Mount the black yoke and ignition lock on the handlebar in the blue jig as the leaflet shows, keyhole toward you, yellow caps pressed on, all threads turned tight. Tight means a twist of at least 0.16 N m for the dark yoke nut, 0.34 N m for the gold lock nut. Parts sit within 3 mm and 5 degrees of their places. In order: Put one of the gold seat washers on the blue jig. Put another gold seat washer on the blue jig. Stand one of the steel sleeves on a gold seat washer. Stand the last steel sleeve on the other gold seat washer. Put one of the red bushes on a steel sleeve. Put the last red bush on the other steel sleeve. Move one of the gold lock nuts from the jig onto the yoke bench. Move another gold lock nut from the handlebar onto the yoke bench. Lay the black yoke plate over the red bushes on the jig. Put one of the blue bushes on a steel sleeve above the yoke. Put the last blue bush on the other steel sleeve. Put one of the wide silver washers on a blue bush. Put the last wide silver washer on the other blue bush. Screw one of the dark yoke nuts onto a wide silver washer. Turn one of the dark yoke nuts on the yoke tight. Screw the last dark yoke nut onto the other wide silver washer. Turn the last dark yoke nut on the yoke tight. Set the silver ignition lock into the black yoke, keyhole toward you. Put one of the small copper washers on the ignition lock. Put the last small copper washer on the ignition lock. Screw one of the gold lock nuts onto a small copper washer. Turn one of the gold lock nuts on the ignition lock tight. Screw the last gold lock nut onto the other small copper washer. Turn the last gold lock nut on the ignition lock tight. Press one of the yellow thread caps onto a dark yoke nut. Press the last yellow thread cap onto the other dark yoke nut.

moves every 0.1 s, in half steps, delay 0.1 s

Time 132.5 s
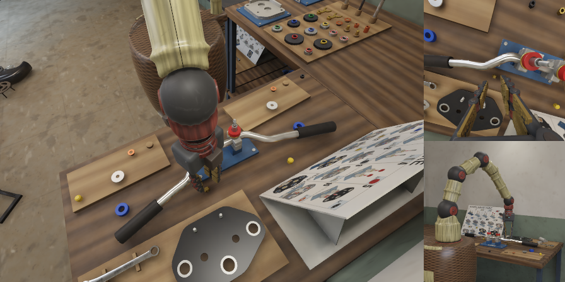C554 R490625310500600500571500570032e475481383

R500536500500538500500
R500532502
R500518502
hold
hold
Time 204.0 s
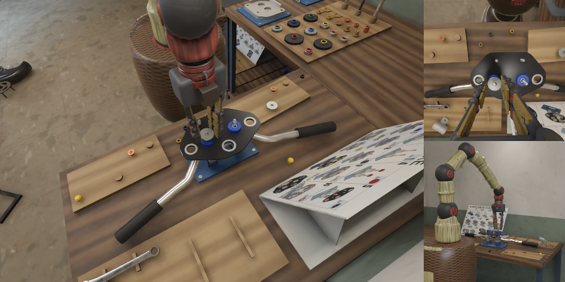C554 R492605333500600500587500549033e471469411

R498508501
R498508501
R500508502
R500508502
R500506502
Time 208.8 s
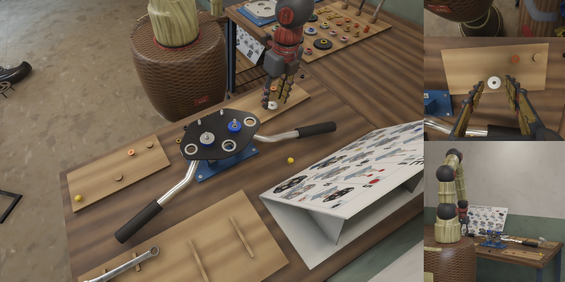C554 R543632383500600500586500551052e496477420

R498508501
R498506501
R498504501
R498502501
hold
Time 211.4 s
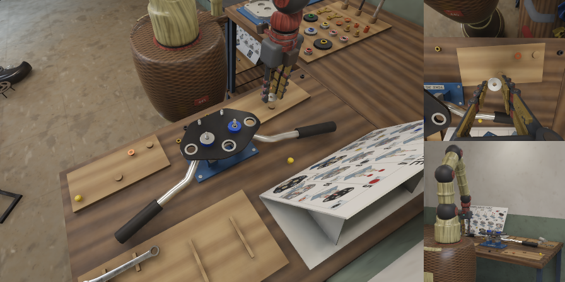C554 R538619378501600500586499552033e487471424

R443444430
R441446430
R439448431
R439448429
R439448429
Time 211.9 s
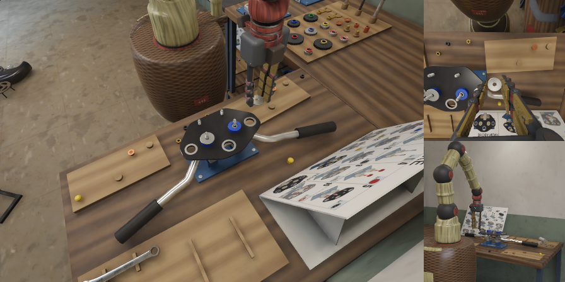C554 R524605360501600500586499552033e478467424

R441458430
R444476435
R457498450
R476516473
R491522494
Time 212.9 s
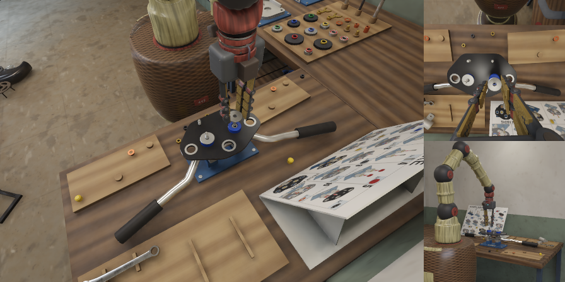C554 R509601343500600500586500552033e475467418

hold
hold
R498502500
R498506500
R498508500
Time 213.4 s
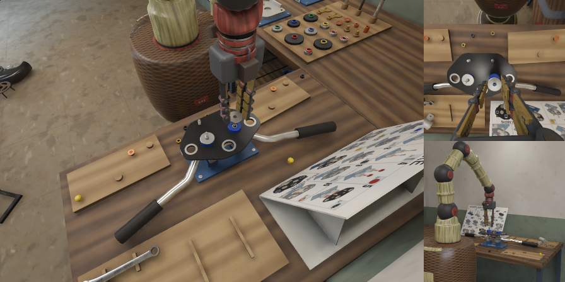C554 R509601343500600500586500552033e475467418

R498508500
R498508501
R497508503
R497510503
R497514503
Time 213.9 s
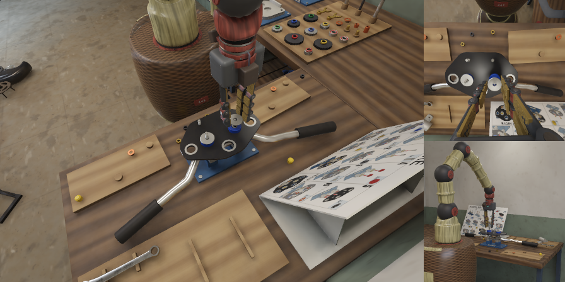C554 R509603343500600499586500552033e476468417

R498498500500500500500
R498498501
hold
hold
hold
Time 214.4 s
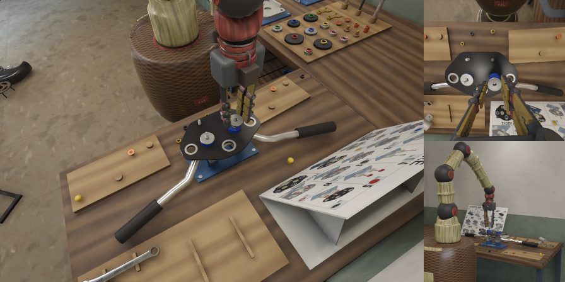C554 R509603342500600499586500552033e476468417

hold
hold
hold
R499498498
R500500498
R502500500
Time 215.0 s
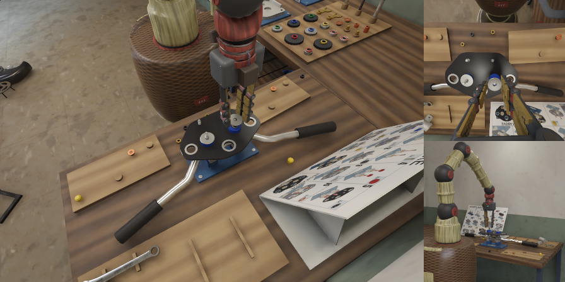C554 R509603343500600500586500552033e476468417

R501500502
R501500504500500498500
R499500506
R497500505
R495500505
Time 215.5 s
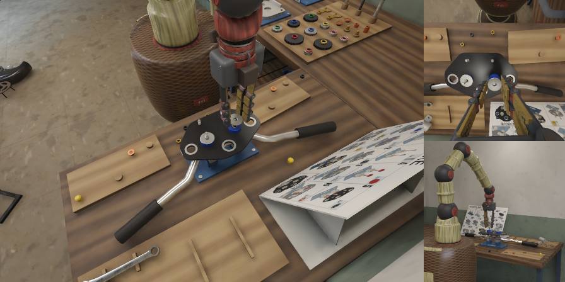C554 R509603343500600500586500552033e476468417

R493498502
hold
R497496497
hold
R499496496
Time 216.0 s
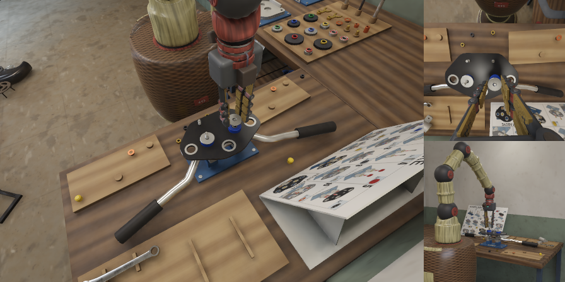C554 R509604343500600500586500552033e476468417

R501496496
R502498499
hold
R500498502
R500502502
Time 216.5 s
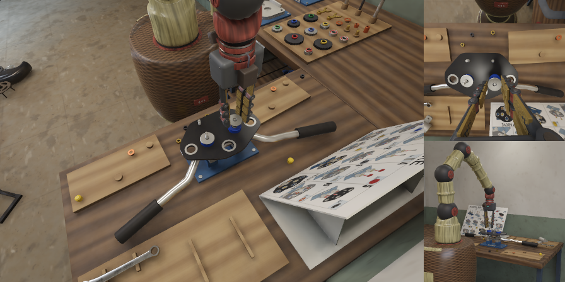C554 R509604343500600500586500552033e476468416

R500506502
R498508501
R498508501
R498508501
R498506501
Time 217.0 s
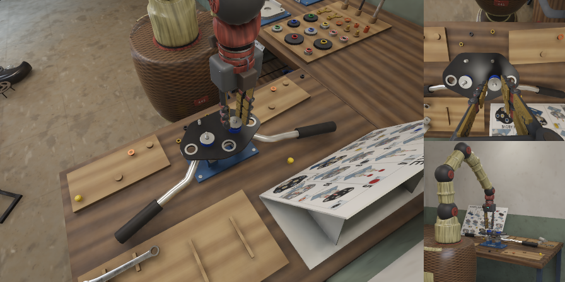C554 R509606343500600500586500552033e476469415

R498506501
R498508501
R498508501
R498506500
R498504501
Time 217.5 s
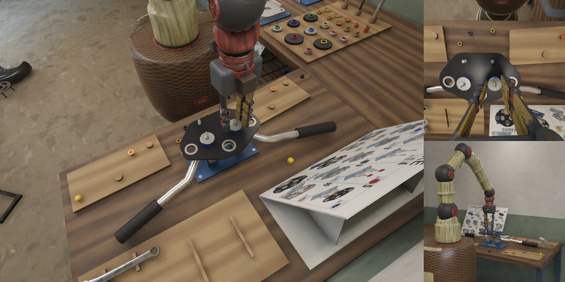C554 R509609343500600500586500552033e477470414

hold
hold
R498498501
hold
hold
hold
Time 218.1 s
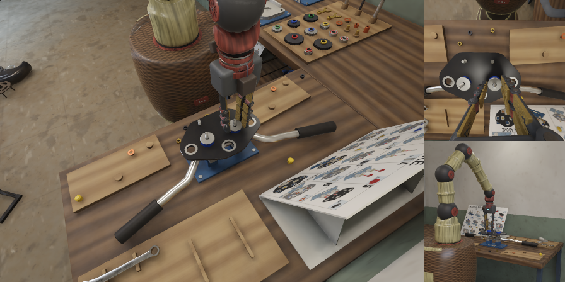C554 R509609343500600500586500552033e477470414

R498496501
hold
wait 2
R498498501500500500510
R498500501500500500508
hold
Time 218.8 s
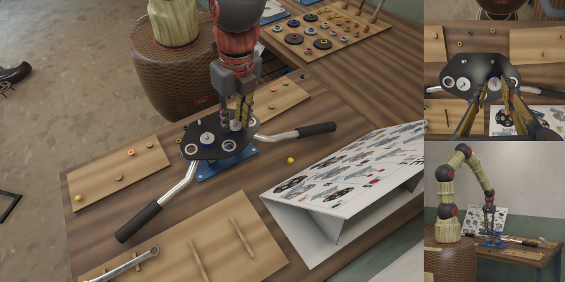C554 R509609343500600500586500551033e477470414

hold
hold
R498498501
hold
hold
hold
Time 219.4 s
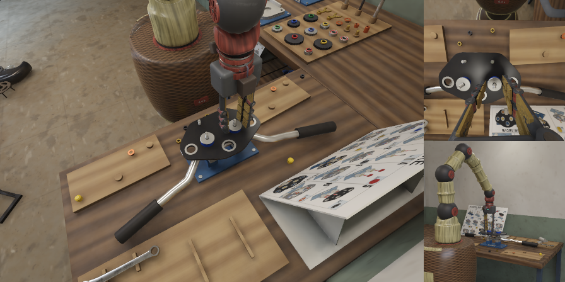C554 R509609343500600500586500552042e477470413

hold
R498492501
R495470503500498500500
R490446506500492500500
R464442520500472500500
R436458536500448500500
R416484547500432500500
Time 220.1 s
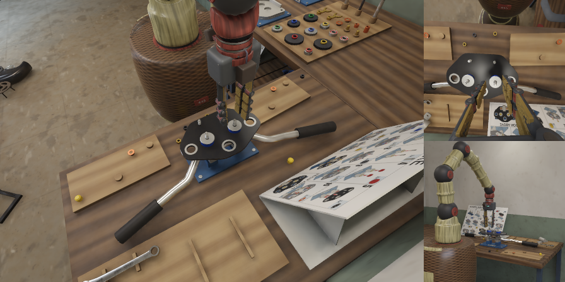C554 R507601344500600500581500559042e474467420

R412502548500428500500
R411520550502426500500
R414530549502428500500
R418544548501430502500
R423556545500434502500
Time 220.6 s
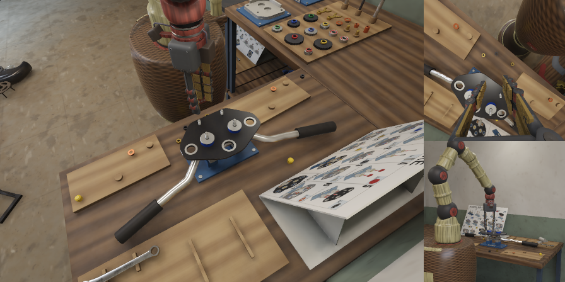C554 R485603357501600500531500595042e466464432

R435574538500446502500
R450588529500460502500
R471596518500476502500
R485592509500488502500
R495572505
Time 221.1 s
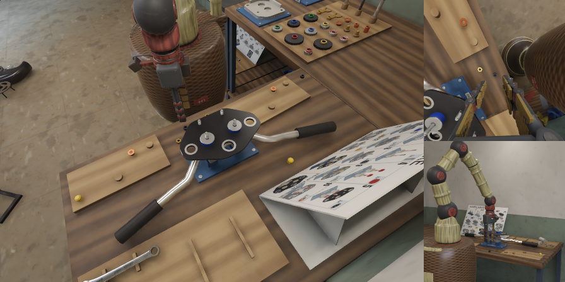C554 R471623365501600500489500599042e464469425

R497548503
R499522504
hold
hold
hold
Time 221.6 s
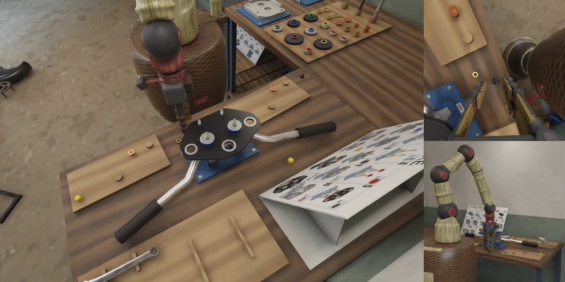C554 R471634366500600500487500599042e465474415

hold
R500500502500500500488
R498504501
R498506501
R498506501
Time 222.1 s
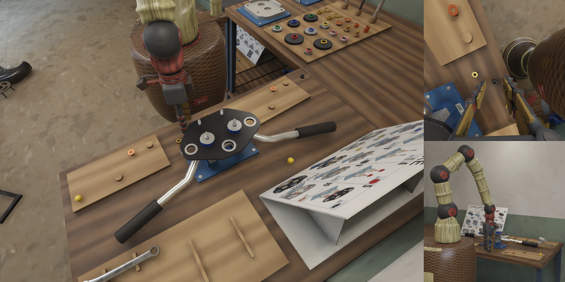C554 R471635366500600500487500599041e465474415

R500506502
R500506502
R500506502
R500506502
R498504501
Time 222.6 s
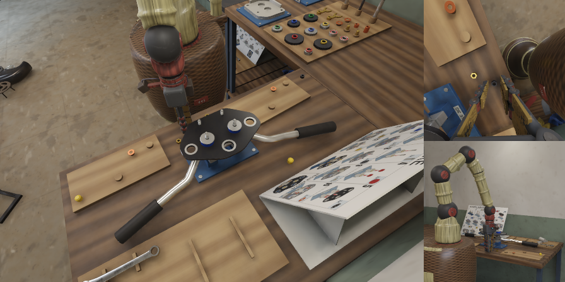C554 R471637366500600500487500599030e465475413

hold
hold
R500498502
hold
hold
R500496500500500500470
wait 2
